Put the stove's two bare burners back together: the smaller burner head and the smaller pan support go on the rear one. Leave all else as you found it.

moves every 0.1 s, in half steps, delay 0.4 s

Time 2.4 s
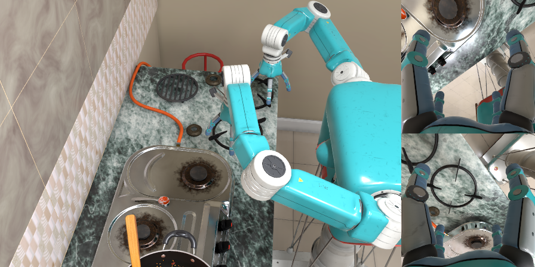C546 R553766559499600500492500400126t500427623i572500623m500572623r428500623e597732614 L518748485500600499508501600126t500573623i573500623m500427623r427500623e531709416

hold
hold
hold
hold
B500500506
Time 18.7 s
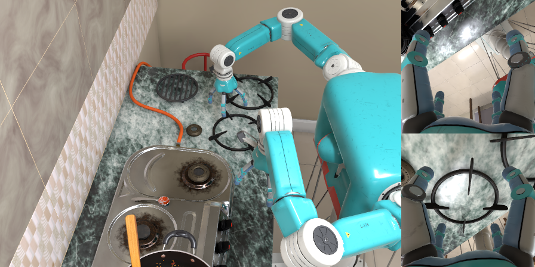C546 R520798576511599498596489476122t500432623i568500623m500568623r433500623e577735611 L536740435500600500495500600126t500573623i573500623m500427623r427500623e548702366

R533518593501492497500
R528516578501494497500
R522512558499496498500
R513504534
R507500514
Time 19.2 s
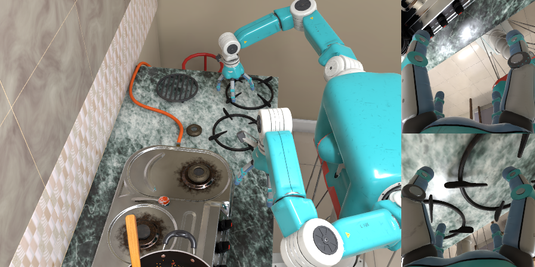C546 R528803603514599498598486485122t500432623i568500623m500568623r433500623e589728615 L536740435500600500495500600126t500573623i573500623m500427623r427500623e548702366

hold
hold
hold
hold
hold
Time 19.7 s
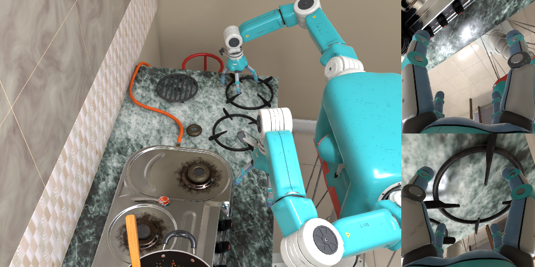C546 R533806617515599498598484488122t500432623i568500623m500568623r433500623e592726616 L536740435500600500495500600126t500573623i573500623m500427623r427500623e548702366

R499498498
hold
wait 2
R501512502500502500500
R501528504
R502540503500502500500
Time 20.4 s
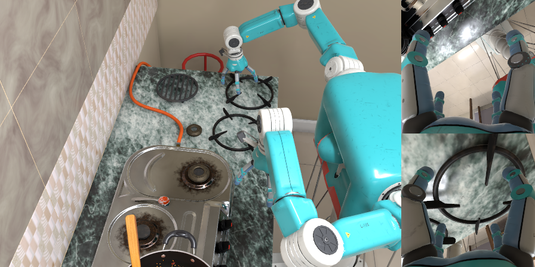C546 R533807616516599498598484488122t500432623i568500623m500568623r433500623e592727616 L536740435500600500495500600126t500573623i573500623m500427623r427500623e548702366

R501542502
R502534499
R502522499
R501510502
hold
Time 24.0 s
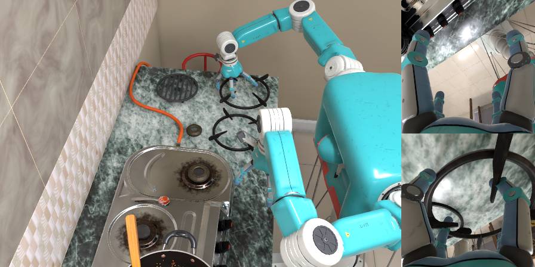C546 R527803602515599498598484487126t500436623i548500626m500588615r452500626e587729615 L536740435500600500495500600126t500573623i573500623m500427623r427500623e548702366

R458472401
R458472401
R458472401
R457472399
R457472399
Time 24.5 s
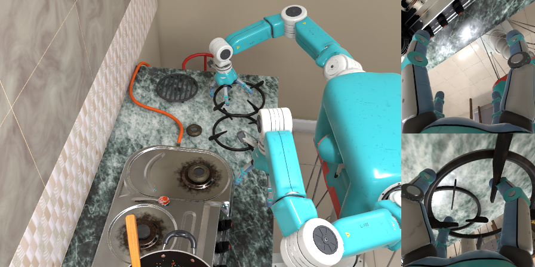C546 R519798585515599498598484487126t500436623i548500626m500588615r453500626e578735612 L536740435500600500495500600126t500573623i573500623m500427623r427500623e548702366

R458474398
R458476398
R458480398e432498430
R457484399e438486428
R457486399498502501500e440490420
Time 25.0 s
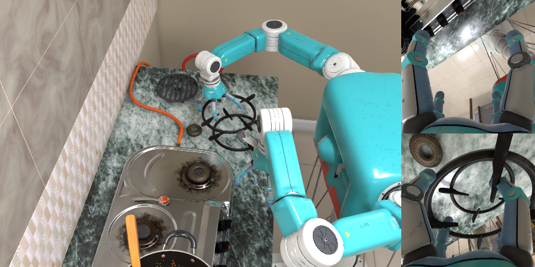C546 R507792558516599498598484487126t500436623i548500626m500588615r453500626e559742600 L536740435500600500495500600126t500573623i573500623m500427623r427500623e548702366

R456490397
R457492396
R458492398
R458492401
R462494407
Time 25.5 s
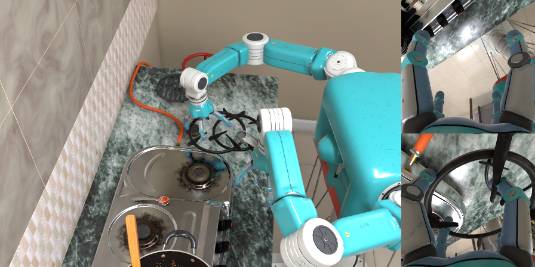C546 R496788530516599498598484486126t500436623i548500626m500588615r453500626e541742580 L536740435500600500495500600126t500573623i573500623m500427623r427500623e548702366

R470494426
R481494450
R492494477
hold
hold
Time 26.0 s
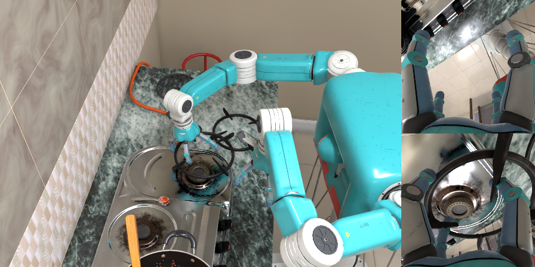C546 R484787503516599497598484486126t500436623i548500626m500588615r453500626e530740553 L536740435500600500495500600126t500573623i573500623m500427623r427500623e548702366

hold
R502496499
hold
R501504494501500502500
R499518488
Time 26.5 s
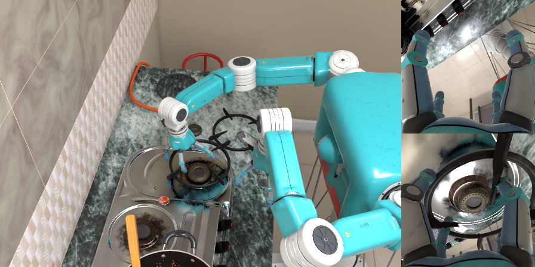C546 R482787496516599497598484486126t500436623i548500626m500588615r453500626e528739545 L536740435500600500495500600126t500573623i573500623m500427623r427500623e548702366

R497534485501500502500
R499546488
R501544494
R502530499
R502514499
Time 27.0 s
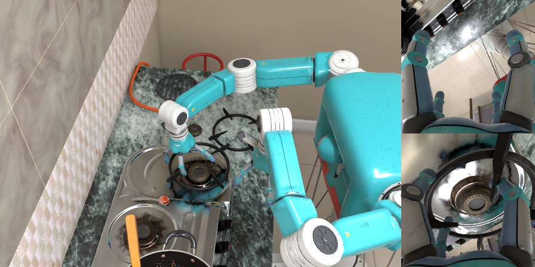C546 R481790495515599498598485486126t500436623i548500626m500588615r453500626e528740543 L536740435500600500495500600126t500573623i573500623m500427623r427500623e548702366

hold
hold
R503496501
hold
R502496499501500502500
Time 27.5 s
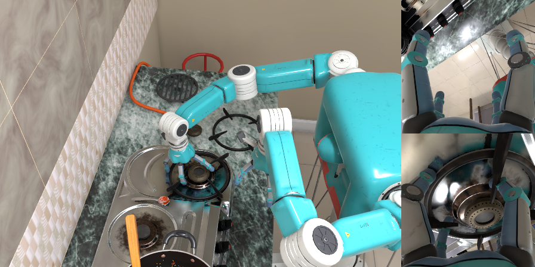C546 R481799493514599498598486486126t500436623i548500626m500588615r453500626e529745541 L536740435500600500495500600126t500573623i573500623m500427623r427500623e548702366

R502496499t500507501i487500500r513500500 L502496499t500496500i496500500m500504500r504500500
R503496501t500502500i495500500r504500500 L489496491500496500500t500488500i488500500m500512500r512500500
R504492499t500499500i501500500r499500500 L473498482500492500500t500488500i488500500m500512500r512500500
R504490499t500498500i502500500r498500500 L453498469500482500500t500490500i489500500m500511500r511500500
R503486501t500497500i503500501r497500501 L437496460500474500500t500494500i489500500m500511500r511500500
R503478501t500497500i504500501r496500501 L431496457500470500500t500495500i489500500m500511500r511500500e515488483
R503466501t500497500i513500499m500493504r485500499 L431498457501468502500t500495500i489500500m500511500r511500500e516482487
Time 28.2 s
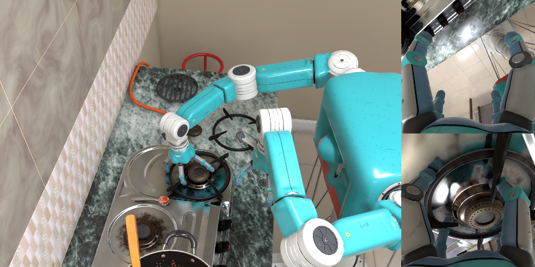C546 R481800493513599498598487486126t500435623i548500626m500588615r453500626e529745541 L535740435500600500495500600126t500570623i570500623m500430623r430500623e548702365

R504450499500500507500i514500498m500489507r485500498 L431494457501468502500t500494500i490500500m500510500r510500500e509492492
R505438497502500513500i513500497m500488507r487500497 L431496454500468500500t500493500i496500500m500504500r504500500
R507442496502500518500t500501500m500489504r492500497 L430496456500468500500t500492500i495500500m500505500r505500500
R508456494502500518500i505500498m500491503r495500498 L432498456500470500500t500495500i499500500m500501500r501500500
R505476497502500511500 L447496468499480503500t500494500i485500498m500515498r515500498
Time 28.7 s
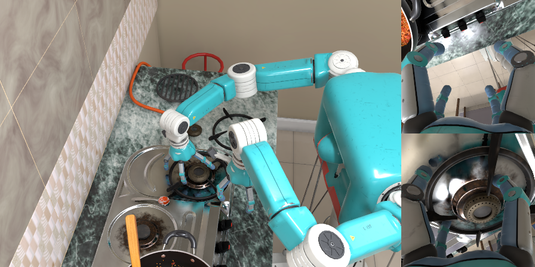C546 R481796493514599499598486486126t500430623i553500627m500588615r448500627e529743542 L520740425501600500474500597094t500556624i552500623m500448623r448500623e551701361

R502490499 L464498478499488503500t500500499i499500500m500501500r501500500
L482498488t500493499i491500499m500509499r509500499
Rm500499500 Lt500498499i505500500m500495500r495500500
Lt500499500
hold
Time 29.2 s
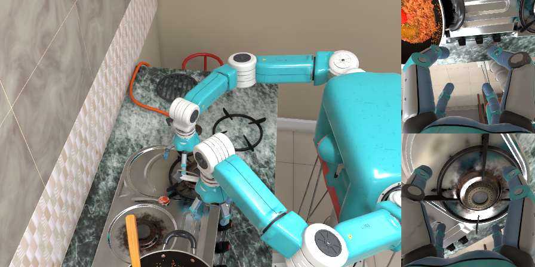C546 R482783492500600500599500486126t500430623i569500624m500571623r431500624e529737547 L500740413501600500447500585074t500545624i542500623m500458623r458500623e550703362

B500500499
B495500492
B486500477
R508494502 L507494503 B477500460
R509492503499500503500 L508492504 B470500447
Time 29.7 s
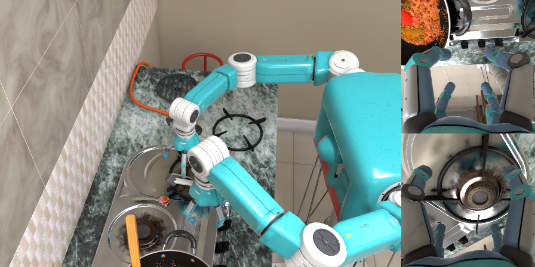C546 R482783492500600500599500486126t500430623i569500623m500570623r431500624e528737547 L498740411500600500445500584069t500542623i541500623m500459623r459500623e549703363

R505496504 B464499434
L501498502 B461498424
L501498502 B460497417
B462496414
R501498502 B466494417
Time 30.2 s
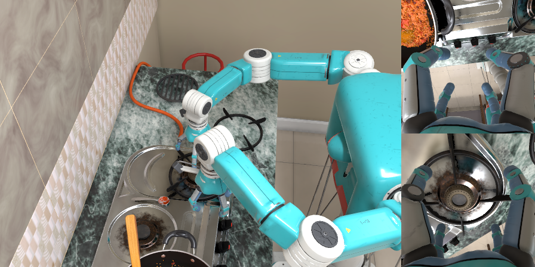C546 R494783503500600500597500477126t500430623i569500623m500570623r431500624e545737554 L502740421500600500453500588071t500543623i542500623m500458623r458500623e549703368

B473492426
R499498498 B482490440
B491489457
L497500499 B498488468
R497500499 L499498498 B503487474
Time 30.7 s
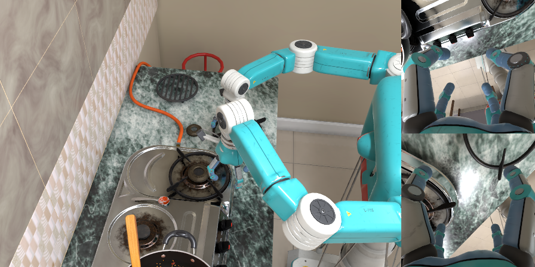C546 R523783525500600500591500458126t500430623i569500623m500570623r431500624e583737565 L515739443500600500471500596071t500543623i542500623m500458623r458500623e550703382

B505486472
B507484469
B510483461
B512481455
R501500504 B514480452
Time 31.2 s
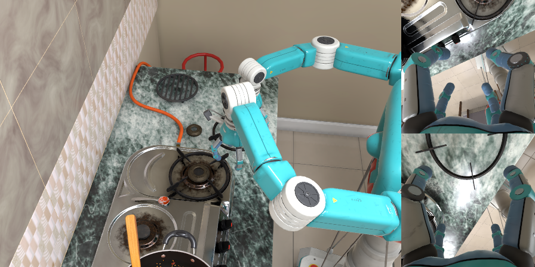C546 R535784539500600500584500446126t500430623i569500623m500570623r431500624e601737570 L516740458500600500484500599071t500543623i542500623m500458623r458500623e543703393

L500498500 B516478448
B517475447
B517473445
L503498501 B518471444
B518468445
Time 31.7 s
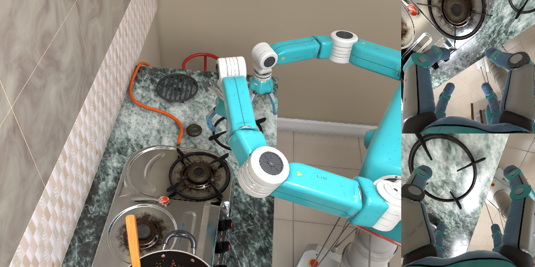C546 R549784561500600500572500430126t500430623i569500623m500570623r431500624e619737579 L514740486500600500505500600071t500543623i542500623m500458623r458500623e527703417

B517466447
B516464451
B515461457
R500496500 B513459463
B511457471
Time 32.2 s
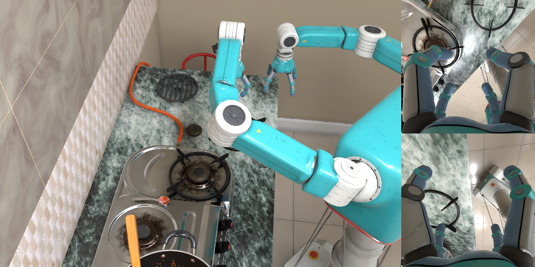C546 R572783588500600500549500413126t500430623i569500623m500570623r431500624e644737585 L517740526500600500533500595071t500543623i542500623m500458623r458500623e510703456

B510455480
B508453490
L499498496 B504451501
R499496496 B502450512
L499494491
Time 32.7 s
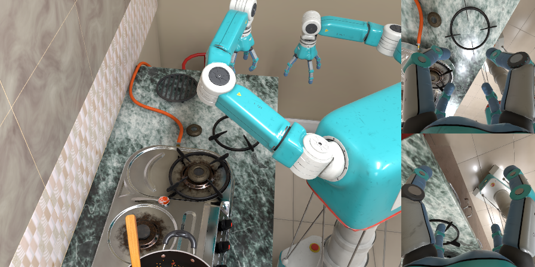C546 R593783605500600500529500404126t500430623i569500623m500570623r431500624e664737586 L527740556500600500552500585071t500543623i542500623m500458623r458500623e504703492

R501496497
hold
hold
hold
hold
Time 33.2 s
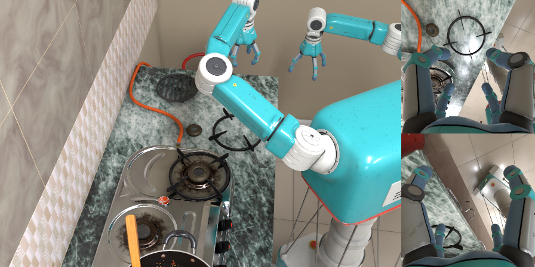C546 R598783610500600500524500403126t500430623i569500623m500570623r431500624e667737587 L529740565500600500557500582071t500543623i542500623m500458623r458500623e503703499

hold
hold
hold
L491512497 B500500500
L477532498
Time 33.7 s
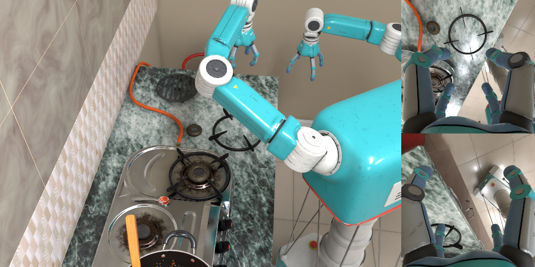C546 R596784609500600500525500403126t500430623i569500623m500570623r431500624e666737588 L528740564500600500556500583071t500543623i542500623m500458623r458500623e503703497

L459554496
R503498498 L449568496
L441578491
R498496497 L437584492
L433588494
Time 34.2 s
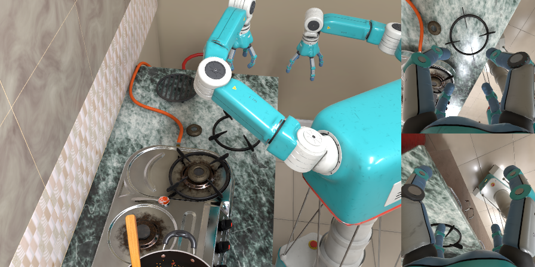C546 R597783610500600500525500403126t500430623i569500623m500570623r431500624e666737588 L526743564500600500556500583071t500543623i542500623m500458623r458500623e501705497

L436586494
L437584492
L437584492
L436586494501498502500
L440588497
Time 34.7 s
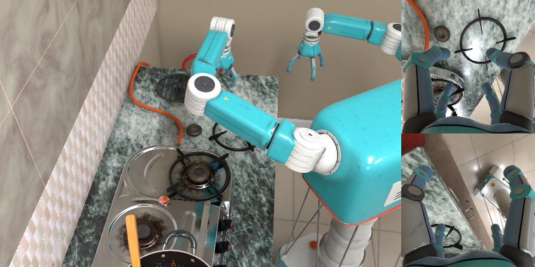C546 R597784610500600500525500403126t500430623i569500623m500570623r431500624e666737588 L510765563501600500557500582071t500543623i542500623m500458623r458500623e495716492

L448586494
L458582494
L472566497
L487546499
L496520498
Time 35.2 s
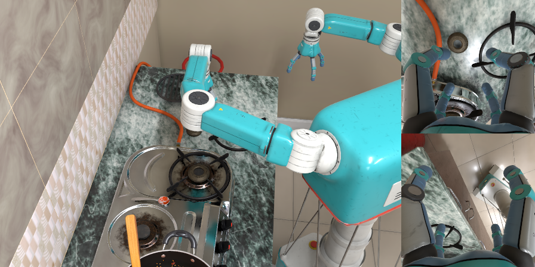C546 R597784609500600500525500403126t500430623i569500623m500570623r431500624e666737587 L493789561500600500556500583071t500543623i542500623m500458623r458500623e492727489

L501506497
hold
hold
L505512497
L507530493498500501500
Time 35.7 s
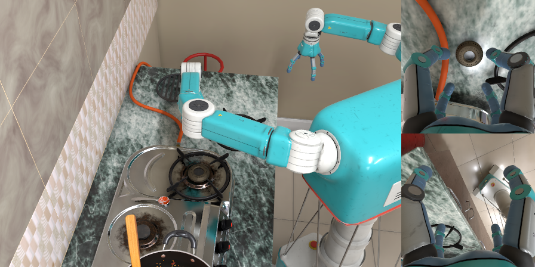C546 R597784609500600500525500403126t500430623i569500623m500570623r431500624e666737587 L487805560500600500556500583071t500543623i542500623m500458623r458500623e492736489

L507550493
L502558496
L501550497
L502534499
L501520497
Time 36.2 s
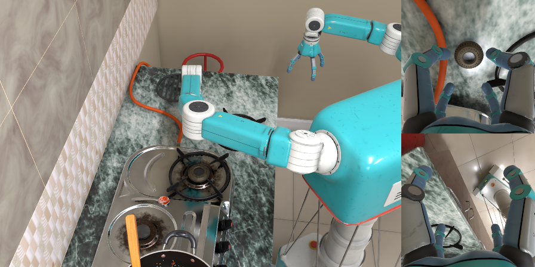C546 R597784609500600500525500403126t500430623i569500623m500570623r431500624e666737587 L487807560500600500556500583071t500543623i542500623m500458623r458500623e492737489

L501516497
hold
hold
L500496500
hold
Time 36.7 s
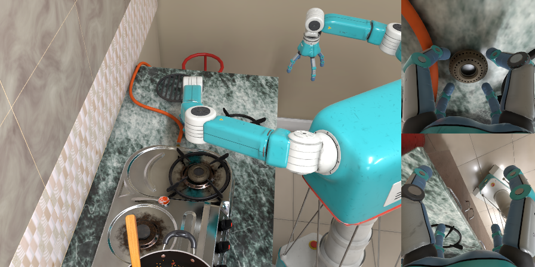C546 R597784609500600500525500403126t500430623i569500623m500570623r431500624e666737587 L488820559500600499556500583071t500543623i542500623m500458623r458500623e494743491

Lt500496500i496500500m500504500r504500500
Lt500495500i495500500m500505500r505500500
Lt500495500
Lt500495500i495500500m500505500r505500500
Lt500495500i495500500m500505500r505500500
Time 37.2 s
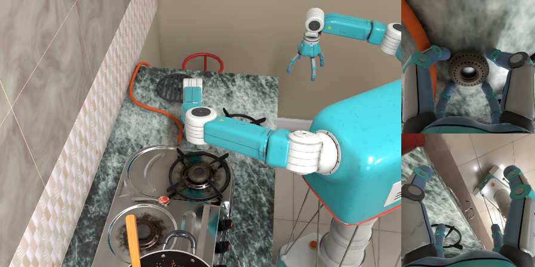C546 R597784609500600500525500403126t500430623i569500623m500570623r431500624e666737587 L488822559500600499556500583071t500543623i542500623m500458623r458500623e494744491

Lt500501500
Lt500502500i501500500m500501500r505500500
Lt500496499i495500499m500505499r505500499
Lt500488497i485500496m500514496r514500496
Lt500482495i477500492m500522492r522500492
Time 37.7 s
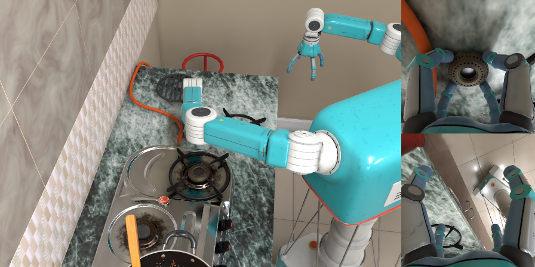C546 R597784609500600500525500403126t500430623i569500623m500570623r431500624e666737587 L488822559500600500556500583060t500537623i537500623m500463623r463500623e494744491

Lt500483495i476500492m500524492r523500492
hold
hold
hold
hold
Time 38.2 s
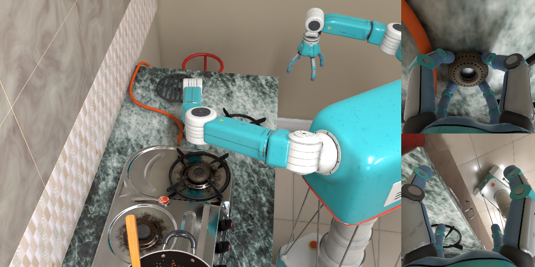C546 R597784609500600500525500403126t500430623i569500623m500570623r431500624e666737587 L488822559500600499556500583055t500534623i534500623m500466622r467500622e494744491

hold
hold
hold
L502494499
L502482499
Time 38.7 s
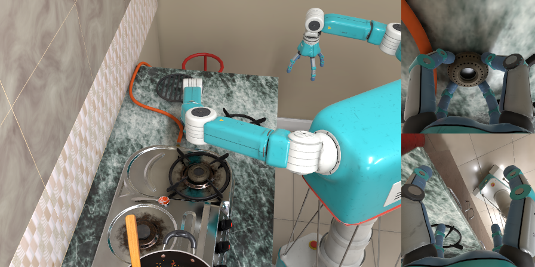C546 R597784609500600500525500403126t500430623i569500623m500570623r431500624e666737587 L488822559500600500556500583054t500534623i534500622m500466622r467500622e494744491

L501464497
L501438494501498502500
L499418491500494500500
L494404480502488499500
L493406471500484500500e481444467
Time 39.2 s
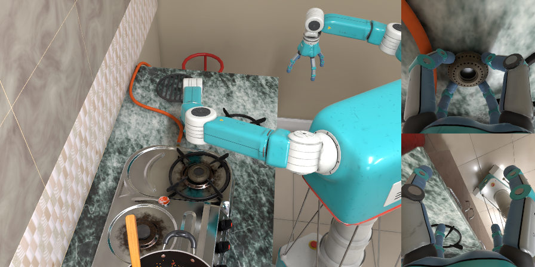C546 R597784609500600500525500403126t500430623i569500623m500570623r431500624e666737587 L488821559500600499556500583054t500534623i534500622m500467622r467500622e494744491

L494438477
L499476491
hold
hold
L499480491500496500500
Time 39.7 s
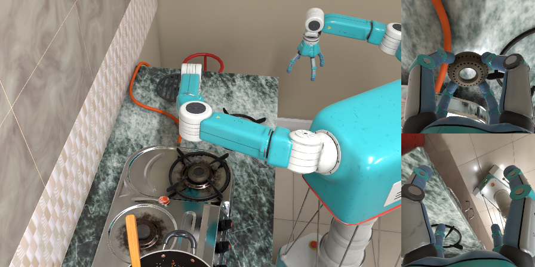C546 R597784609500600500525500403126t500430623i569500623m500570623r431500624e666737587 L487801556499600500549500587054t500534623i534500622m500467622r467500622e490732484

L495462482502492499500
L484454458502488499500
L473460431500484500500
L466468410499480498500
L463476402499478498500
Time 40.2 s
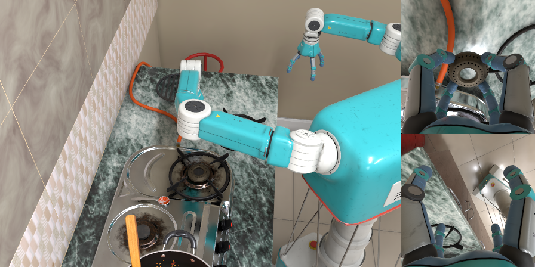C546 R597784609500600500525500403126t500430623i569500623m500570623r431500624e666737587 L486797554499600499547501588054t500534623i534500622m500467622r467500622e489730483

L462486400500476500500
L462494400500472500500
L462496400500470500500
L461496398500470500500
L462496400500470500500i477499492m499522492r522499492
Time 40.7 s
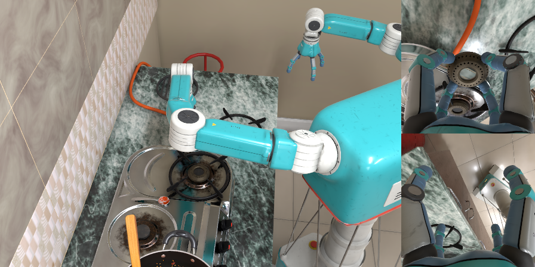C546 R597784609500600500525500403126t500430623i569500623m500570623r431500624e666737587 L479788536500600500533500594054t500534623i534500622m500467622r467500622e484723464

L462498400499470498500i477499492m499522492r522499492
L461498398499470498500i477499492m499522492r522499492
L461496398500470500500i477499493m499522493r522499493
L461496398500468500500i477499493m499522493r522499493
L461496398500468500500i477499492m499522492r522499492
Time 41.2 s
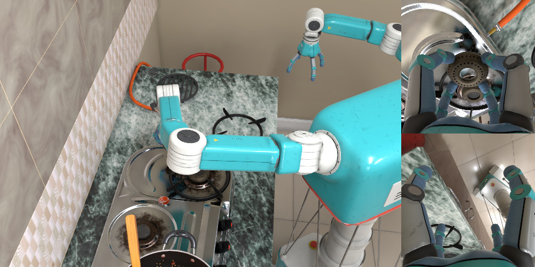C546 R597784609500600500525500403126t500430623i569500623m500570623r431500624e666737587 L469788509500600500506500600054t500534623i534500622m500467622r467500622e485717440

L461498398500470500500i477498492m499523492r522498492
L461498398500470500500i477498492m499523492r522498492
L462496400500472500500i477498492m499523492r522498492
L462498400500472500500i477498492m499523492r522498492
L465512403500474500500i477498492m498523492r522498492
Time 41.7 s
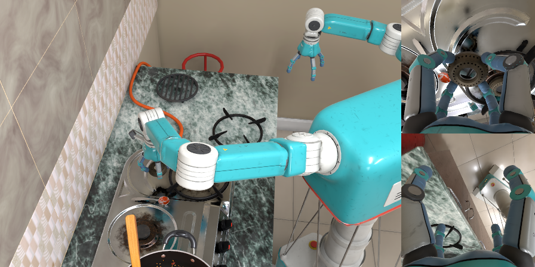C546 R597783609500600500525500403126t500430623i569500623m500570623r431500624e666737587 L459788482500600500477500597054t500534623i534500623m500466622r467500623e492709423

L470522407498476501500i477498492m498523492r522498492e512498482
L493520411498480501500i477498492m498523492r522498492e519492475
R502496499 L518510416501482502500i477498492m498523492r522498492e531482467
L524502428501486502500i477498492m498523492r522498492
L518498452500492500500i477498492m498523492r522498492
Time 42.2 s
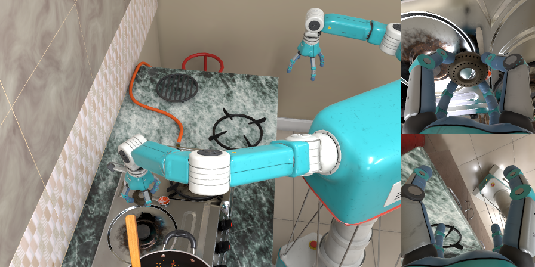C546 R597783609500600500525500403126t500430623i569500623m500570623r431500624e666737587 L449789456501600500453500588054t500534623i534500623m500466622r467500623e499703414

L508498476i477498492m498523492r522498492
Li477498492m498523492r522498492
Li477498492m498523492r522498492
Li477498492m498523492r522498492
L502498499i477498492m498523492r522498492
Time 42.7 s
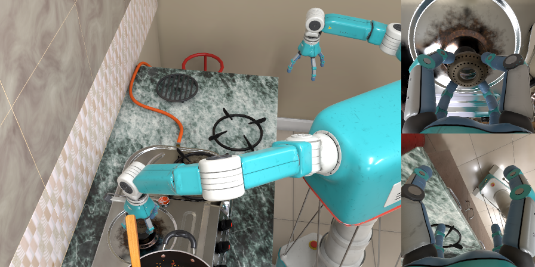C546 R597783609500600500525500403126t500430623i569500623m500570623r431500624e666737588 L451792436500600500440500580054t500534623i534500623m500466622r467500623e505700407

L497506499i477498492m498522492r522498492
L494514502i477498492m498522492r522498492
L494520502i477498492m498523492r522498492
L498522501i477498492m498523492r522498492
L502518499i477498492m498523492r522498492
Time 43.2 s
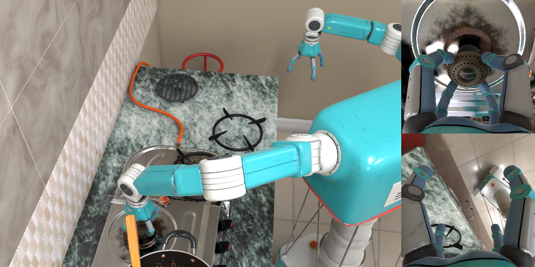C546 R597783609500600500525500403126t500430623i569500623m500570623r431500624e666737588 L451792435500600500440500580054t500534623i534500623m500466622r467500623e506699407

L502514499i477498492m498522492r522498492
L500512500i477497492m498522492r522497492
L500510500i477497492m498522492r522497492
L502510499i477497492m498523492r522497492
L502510499i477497492m498523492r522497492
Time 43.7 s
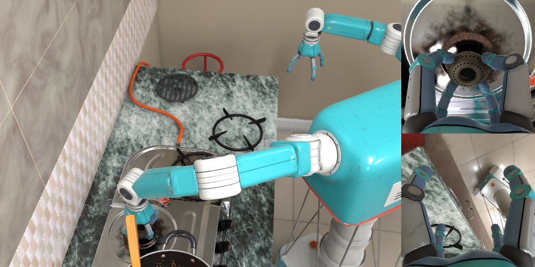C546 R597783609500600500525500403126t500430623i569500623m500570623r431500624e666737588 L450798435500600500440500580054t500534623i534500623m500466622r467500623e503702409

L502506499i477497492m498522493r522497493
Li477497492m498522493r522497493
Li477497492m498522492r522497492
Li477497492m498523492r522497492
Lt500488497i482498495m498517495r517498495
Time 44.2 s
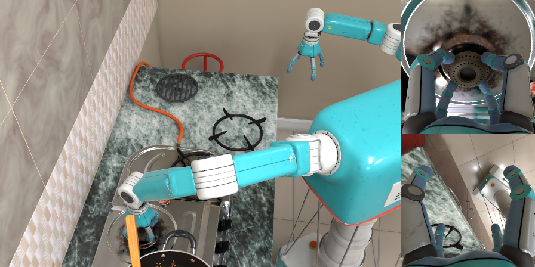C546 R597783609500600500525500403126t500430623i569500623m500570623r431500624e666737588 L450802436500600500440500580054t500534623i534500623m500466622r467500623e501703411

Lt500496499i494499499m499506499r506499499
L501498497t500501500i501500500m500499500r499500500
L499496498t500502500i502500500m500498500r498500500
L499494498t500503500i503500500m500497500r497500500
L500480500t500504500i504500500m500496500r496500500
L501464504t500511500i511500500m500488500r488500500
L492448524500498500500t500519500i519500500m500481500r480500500
L485440546500496500500t500522500i523500500m500476500r476500500
L487450574499494498500t500516500
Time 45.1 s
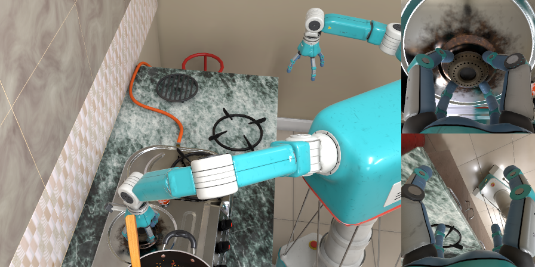C546 R597783609500600500525500403126t500430623i569500623m500570623r431500624e666737588 L450802435500600500440500580060t500537623i537500623m500464623r464500623e501703411

L496466594499492498500m500490500
L520482599499490498500
L549492595498490497500
L563496590498490497500i501500500
L564498592498488497500
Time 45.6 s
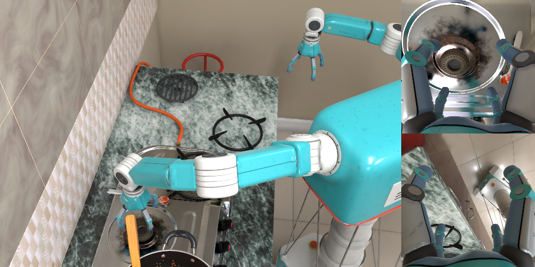C546 R597783609500600500525500403126t500430623i569500623m500570623r431500624e666737588 L448790445500600499438501578107t500561623i560500623m500440623r440500624e502702411

L562498593498488497500
L564498592498488497500
L564498592498486497500
L564498592498486497500
L564498592498486497500e472526562
